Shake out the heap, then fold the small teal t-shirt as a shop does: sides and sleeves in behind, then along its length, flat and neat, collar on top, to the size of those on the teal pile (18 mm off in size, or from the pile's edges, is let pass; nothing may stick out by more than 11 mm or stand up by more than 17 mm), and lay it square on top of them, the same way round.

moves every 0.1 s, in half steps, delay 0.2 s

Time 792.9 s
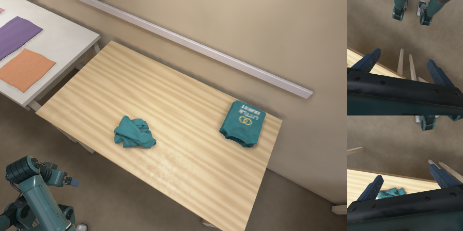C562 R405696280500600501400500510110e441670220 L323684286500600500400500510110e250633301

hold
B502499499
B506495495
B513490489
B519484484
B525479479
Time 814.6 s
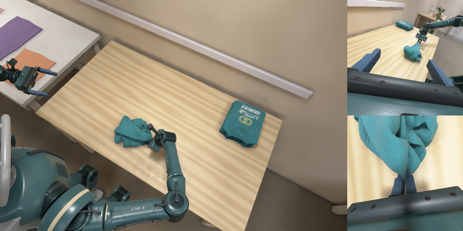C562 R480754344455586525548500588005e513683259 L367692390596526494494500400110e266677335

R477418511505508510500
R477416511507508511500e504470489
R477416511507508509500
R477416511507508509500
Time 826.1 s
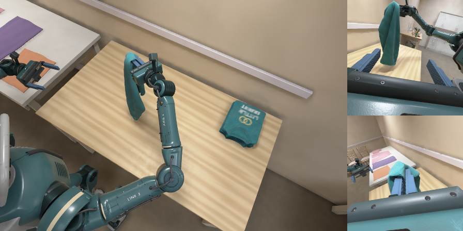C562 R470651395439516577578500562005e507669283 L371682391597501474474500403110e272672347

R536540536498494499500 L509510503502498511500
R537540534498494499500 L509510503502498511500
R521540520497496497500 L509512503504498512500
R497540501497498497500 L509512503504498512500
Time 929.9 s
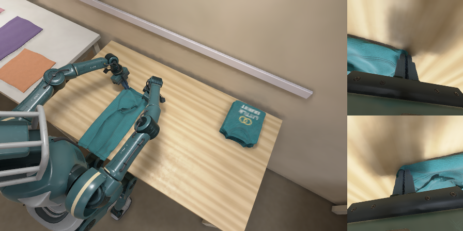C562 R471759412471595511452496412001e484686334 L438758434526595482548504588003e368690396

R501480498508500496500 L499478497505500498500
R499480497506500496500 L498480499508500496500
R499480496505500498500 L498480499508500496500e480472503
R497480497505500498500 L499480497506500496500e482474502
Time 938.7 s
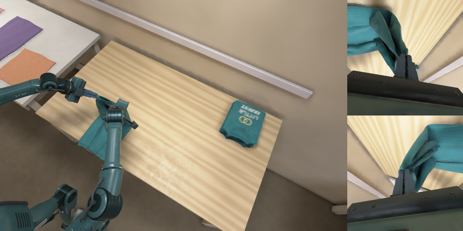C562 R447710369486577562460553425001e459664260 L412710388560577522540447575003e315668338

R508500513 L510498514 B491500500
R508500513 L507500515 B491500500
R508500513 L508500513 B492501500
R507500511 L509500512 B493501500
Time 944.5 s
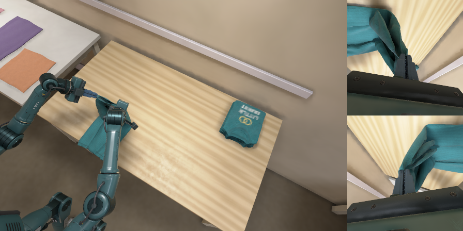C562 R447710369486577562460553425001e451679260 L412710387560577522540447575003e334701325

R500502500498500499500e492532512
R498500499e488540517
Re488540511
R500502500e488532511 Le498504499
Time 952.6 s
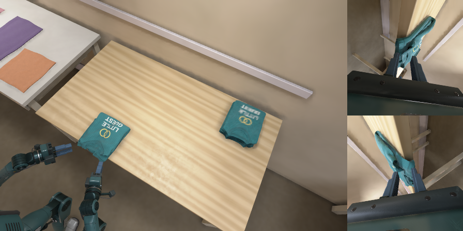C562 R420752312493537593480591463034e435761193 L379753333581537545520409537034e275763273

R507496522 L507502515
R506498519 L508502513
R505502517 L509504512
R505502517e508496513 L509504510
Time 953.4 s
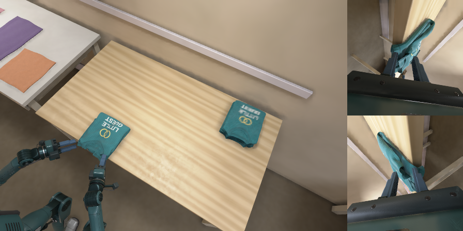C562 R422752320494537593480591463034e437760201 L382754338581537545520409537034e279763277

R504500518e500500517 L511500510
R504500518e500500517 L513498511
R505502521500500500500e500500519 L513498511
R503504520 L513498511
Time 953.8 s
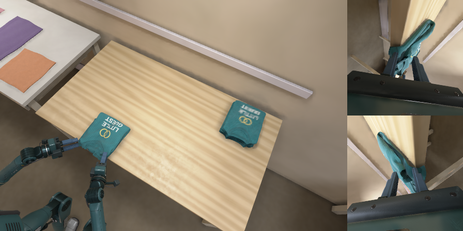C562 R423752323493536593480591463034e437760204 L384755341581537545520409537034e282763279

R503504516 L511496510
R504504514 L509494510e508496513
R504504514 L509496512e506496513
R501504509 Le506498508
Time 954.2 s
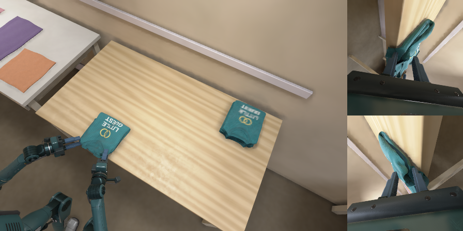C562 R424752327493536593480591463034e437760208 L387754343581537545520409537034e284763282

L504504506
hold
hold
hold
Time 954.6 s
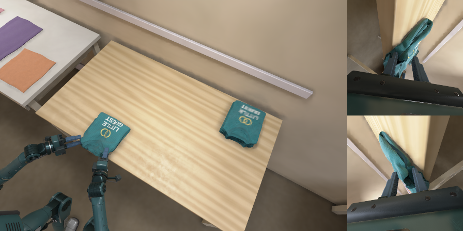C562 R424752328493536593480591463033e437760209 L388753344581536546520409537034e285763283

hold
hold
R499510502498500499492 L500506500500500500492
R500512500498500499484 L500506500500500500484
R500512500
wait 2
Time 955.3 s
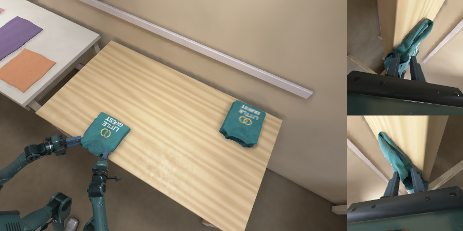C562 R424753328493537593480591462019e437760208 L388754344581536546520409537018e285763282

R500500500500500500492 L499500502500500500492
hold
L500500500500500500503
hold
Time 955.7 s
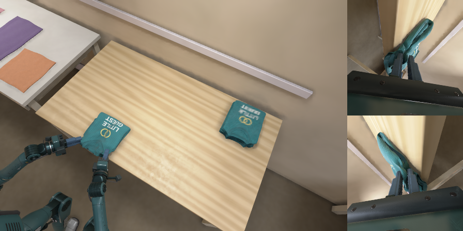C562 R424753328493537593480591462010e437760208 L388754344581536546520409537009e285763282

R500500500500500500495 L500500500500500500495
R500500500500500500495 L500500500500500500494
L500500500500500500494
hold
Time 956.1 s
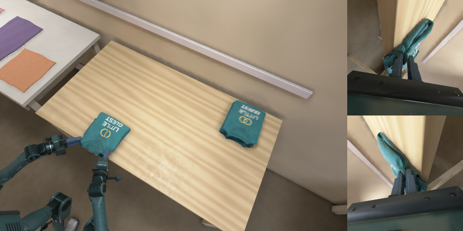C562 R424753328493537593480591462005e437760208 L388754344581536545520409537007e285763282

hold
R500500500500500500490
hold
hold
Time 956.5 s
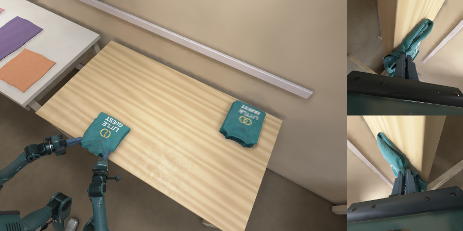C562 R424753328493537593480591462004e437760208 L388754344581536545520409537004e285763282

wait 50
R498502495 L498500495
R495502490 L493500491
R494502487 L491502488
R494500487 L491502488
R495502485 L493502489
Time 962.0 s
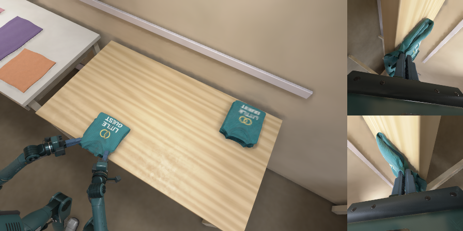C562 R423754327493537593480591462004e436760207 L387754342581536545520409537004e284763281

R495502485 L493500489
R494502487 L491502488
R494502487 L491502488
R494502487 L493502489
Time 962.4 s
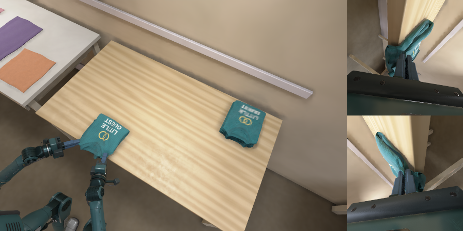C562 R422754324493537593480591463004e435761204 L385754340581536546520409537004e282764279

R496502488 L494502487
R496502488 L492502487
R496502488 L493500489
R496500492 L496500494
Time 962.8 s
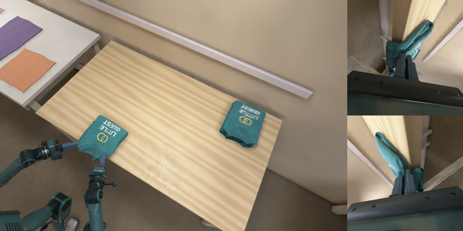C562 R421754321493537593480591462004e435761201 L384754337581536545520409537004e280764276

R499500497
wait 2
R500498500 L502498501
R504482506499500502500e512494513 L504484506497500501500e506496519
R508466513497500503500e520490528 L507468511e516494533
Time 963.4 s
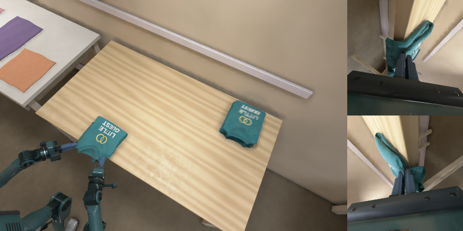C562 R420754320493537593480591462004e434762200 L383754337581536546520409537004e280764275

R509458518e520488539 L507458515495500502500e523494538
R507458517497500503500 L509458516495500502500e526492539
R507458515497500503500 L509458516495500502500
R510458519495500502500 L510460519
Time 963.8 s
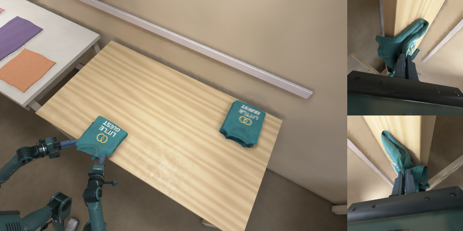C562 R422748323493539592479590461004e437760205 L384748339581539545521411539004e282763281

R513458524495500502500 L513460524495500502500
R515458529494500504500 L515460529494500504500
R517458531492500504500 L517458531492500504500
R517458531492500504500 L517460531492500504500
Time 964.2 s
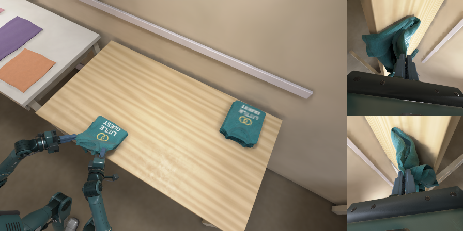C562 R424738328492542590477587457004e441756218 L388738344580542543523413543004e291760292

R517458531492500504500 L517458531492500504500
R517458531494500504500 L517458531492500504500
R517458531494500504500 L517460531494500504500
R517458531492500504500 L518460534494500504500
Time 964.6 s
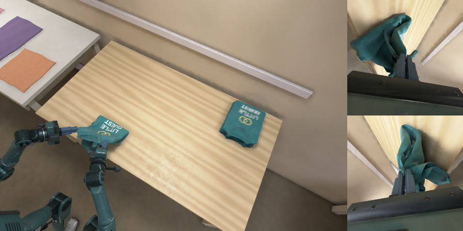C562 R428729335491547588474584452004e444750229 L391729351578547540526416548004e299754302

R520462539492500504500 L522464540494500504500
R526468547494500504500 L526468547495500502500
R527472550497500503500 L529472550495500502500
R527472550495500502500 L527470550495500502500
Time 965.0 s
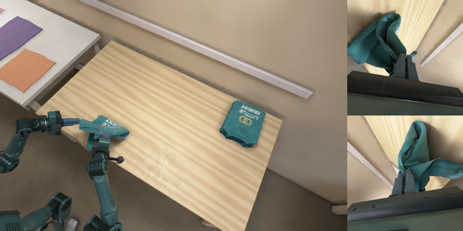C562 R433721344489551585472581448004e446742241 L396721360577551538528419552004e307746311

R527470550495500502500 L526470552495500502500
R525470549495500502500 L527470550495500502500
R525470549495500502500 L527472550495500502500
R525472549497500503500 L527472550
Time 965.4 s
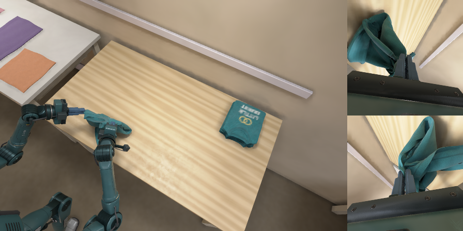C562 R439715355488554583471578445004e446732251 L402715371576554536530422555004e315736318

R524482545502500501500 L526482547501498498500
R523494542505502498500 L523494544505498498500
R524500540508502494500 L521500542508500496500
R522500540510500495500 L521500542510500495500
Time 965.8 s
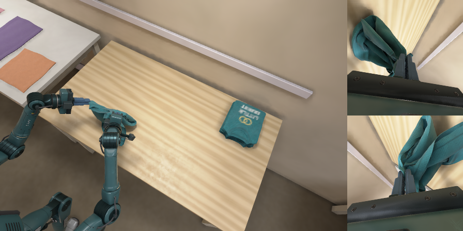C562 R444711365488554583470578445004e445723257 L407711381576554536530422555004e321728322

R522500540510500495500 L521500542510500495500
R522500540508500496500 L522500540508498494500
R520500541508500496500 L522498540508498494500
R520500539508500496500 L520500539508500494500
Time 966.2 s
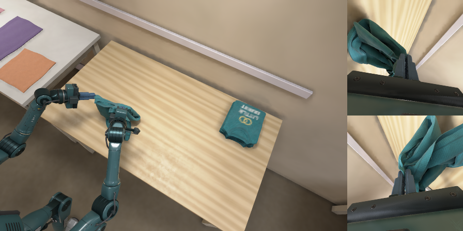C562 R449712373490549586473582450004e443720261 L412711390578549539527418550004e324724323

R517502531508500496500 L516502533508500496500
R511504523508500496500 L513504524507500498500
R510504519 L510504519505500498500
R510506519505500498500 L510506519506498496500
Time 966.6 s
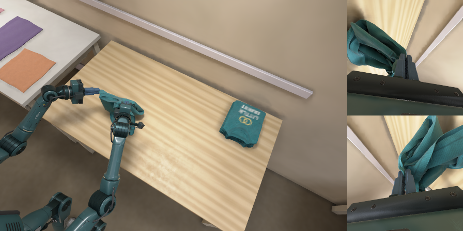C562 R452712380491545589476586454004e441715264 L416712397579545542525414545004e327720323

R510506519506500496500 L510506519506498496500
R510506520506500496500 L510506519505500498500
R510504520505500498500 L510504520505500498500
R509504518505500498500 L509506518505500498500
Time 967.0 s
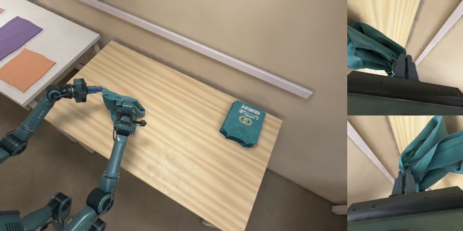C562 R455713385492542591478588458004e440713266 L418713401580541543523412542004e329718323

R505502510 L505504510
hold
hold
L500500500
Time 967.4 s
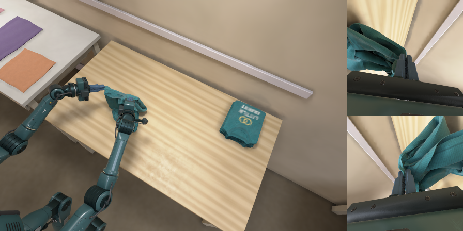C562 R456714387492540591479589459004e438710267 L419714403580540544522411540004e331716323

hold
hold
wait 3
R499500497 L499500497 B501500500
R498500495 L498500495 B503500500
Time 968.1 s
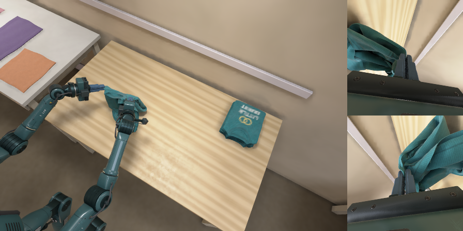C562 R456714387492540591479589459004e438710267 L419714403580540544522411540004e331716323

R496500492 L496500494 B504500500
R494500492502500501500 L495502490 B506500500
R492500487 L493500485 B508500500
R493500485 L491500484 B510500500
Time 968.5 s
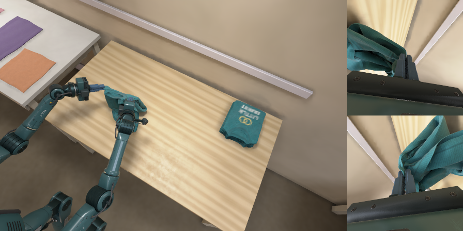C562 R456714387492539592479589460004e440713267 L419714403580540544522411540004e330718324

R492500480 L490502481 B511500500
R488500479500500500500 L486500478 B512500500
R487500476 L487500476 B513500500
R487500476 L487500476 B514500500
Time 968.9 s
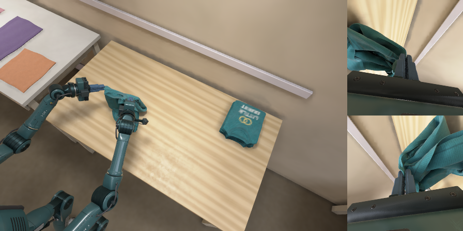C562 R456714387492539592479589460004e444719268 L419714403580540544522411540004e329723328

R486500474 L486500474 B515499500
R486500474 L484500473 B516499500
R487500472 L485500471 B517500500
R485500471500500500500 L485500471 B517500500
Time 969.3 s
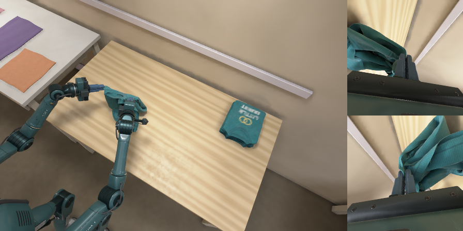C562 R456714387492539592479589460004e448723269 L419714403580540544522411540004e329727331

R484500473 L483500471 B517500501
R486500474 L485500471 B516500501
R484498473 L484500473 B516500500
R486500474 L486500474 B515500500
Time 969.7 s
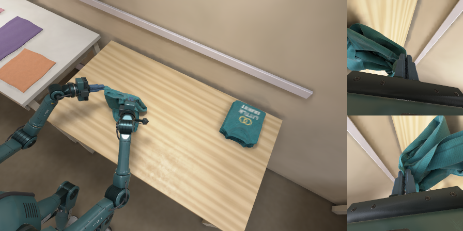C562 R456714387492539592478589460004e454729272 L419714403580540545522411540004e328733336

R488500474 L488500474 B515500500
R487500476 L487500476 B514500500
R488498479 L486500478 B512500500
R490500481 L490500481 B511500500
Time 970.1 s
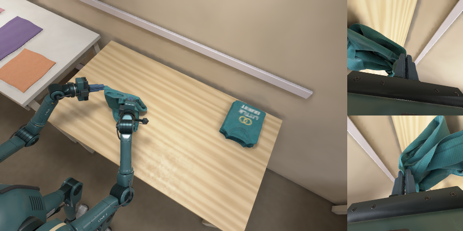C562 R456714387492539592478589460004e457733274 L419714404580540545522411540004e328737340

R491498482 L491498484 B510500500
R494500487 L492502487 B508500500
R495500490 L493500489 B506500500
R494498492 L496498492 B504499500
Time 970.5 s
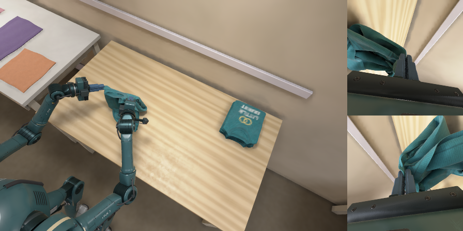C562 R456714387492540591479589460004e460735276 L419714404580540544522411540004e328739343

R498500495 L498500495 B503499500
hold
R498500499 L499500497
R497500497 B501501500
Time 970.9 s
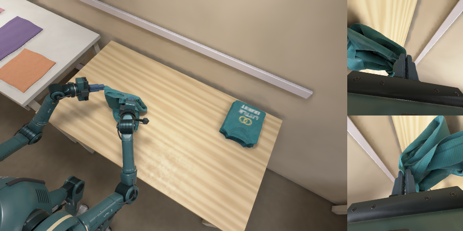C562 R456714387492539592479589460004e461735276 L419714404580540544522411540004e328739344

R496500494 L498500495 B503500500
R498500495 L496500494 B504500500
R498500493 L496500492 B504500500
R494498492 L494498492 B505500500
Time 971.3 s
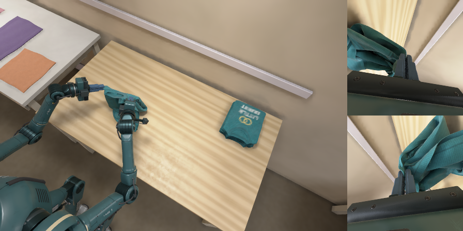C562 R456714387492539592479589460004e461736276 L419714404580540544522411540004e328740344

R493498489501502498500 L495500490 B506500500
R495500490 L496500488 B507500500
R494502487500500500500 L494500487 B507500500
R493500485 L490500486 B508500500
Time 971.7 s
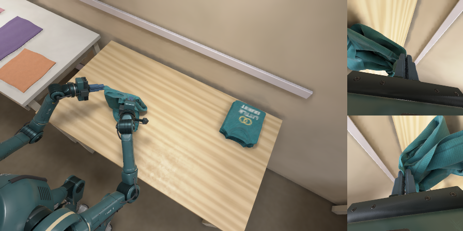C562 R456714387493539592479589460004e462737277 L419714403580540544522411540004e328741346

R493500485 L491500484 B509500500
R491500484 L491500484 B510500500
R491500484 L491500484 B510500500
R491498484 L491500484 B510500500
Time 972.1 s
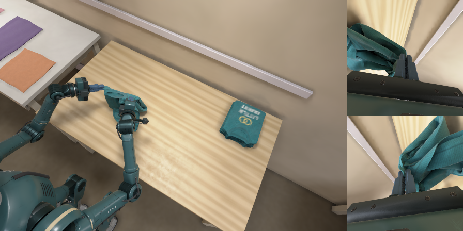C562 R456714387492539592479589460004e464739279 L419714404580539544522411540004e328743348

R490500481 L490500481 B510500500
R490500481 L490500481 B511500500
R490500481 L490500481 B511500500
R491500482 L490500481 B511499500
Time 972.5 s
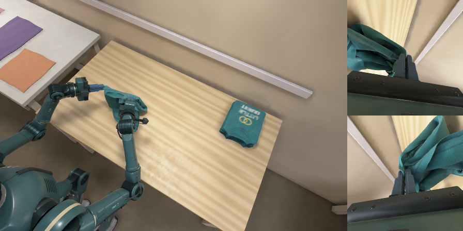C562 R456714387492539592479589460004e467741280 L419714404580539545521411540004e329744351

R490500481 L490500481 B511499500
R490498481 L490500480 B511500500
R490500481 L490502481 B510500500
R490500481 L490500481 B510500500
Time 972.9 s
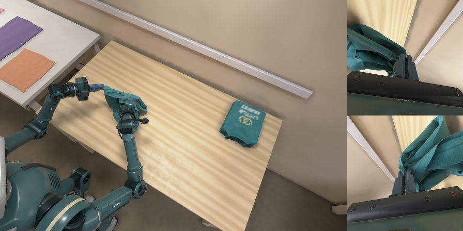C562 R456714387492539592479589460004e469742282 L419714404580540545522411540004e329746353

R491500482 L491498482 B510500500
R491500484 L491500484 B510500500
R490500486 L490502486 B509500501
R492500487 L493500485 B508500501
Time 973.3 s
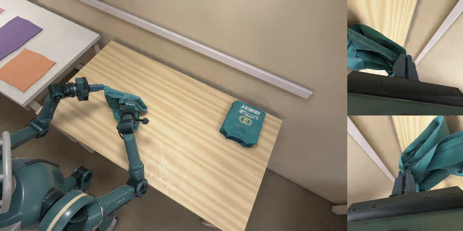C562 R456714387492539592479589460004e471744284 L419714404580540544521411540004e329747356

R494500487 L494500487 B508500500
R494500487 L494500487 B507500500
R493500489 L493500489 B507500500
R495498490 L493500489 B506500500
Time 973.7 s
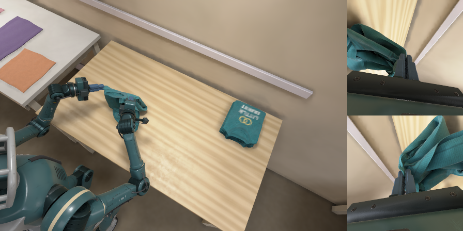C562 R456714387492539592479589460004e472745285 L419714404580539545522411540004e330748357

R494500492 L496500492 B505500500
R496500492 L498500495 B503500500
R498500495 L498498495 B503500500
R499500497 L498498495
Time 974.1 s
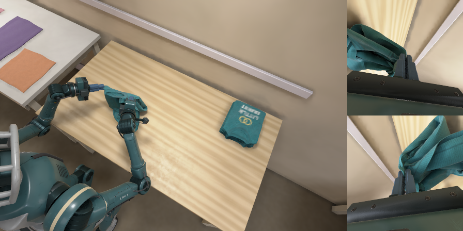C562 R456714387492539592479589460004e473745286 L419714404580540545522411540004e330749359

R498500499 L499500497
hold
hold
hold
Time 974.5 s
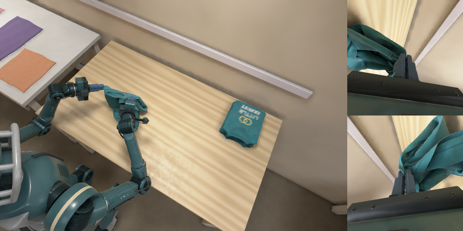C562 R456714387492540591479589460004e474746287 L419714404580540545522411540004e330749359

R500500500
hold
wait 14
Le470482519
Le442462537
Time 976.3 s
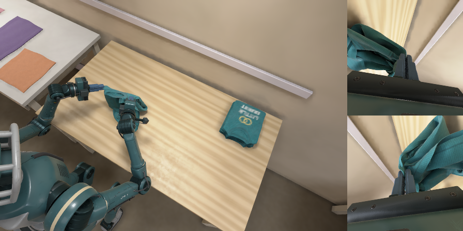C562 R456714387492540591479589460004e474746287 L419714404580540545522411540004e330749359

Le433448544
L501500498e437444541
Le442440537
Le448436533
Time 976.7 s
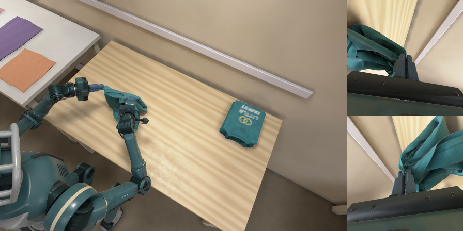C562 R456714387492540591479589460004e474746287 L419714404580540545521411540004e317739367

Le453434530
Le461434526
L500500500e466434524
Le470436519
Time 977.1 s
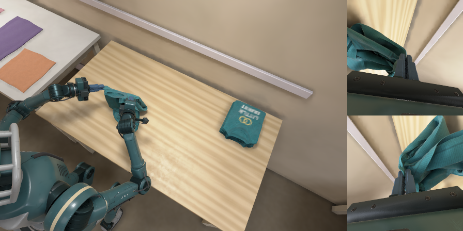C562 R456714387492540591479589460004e474746287 L419714404580539545521411540004e307726374

Le476442515
hold
hold
hold
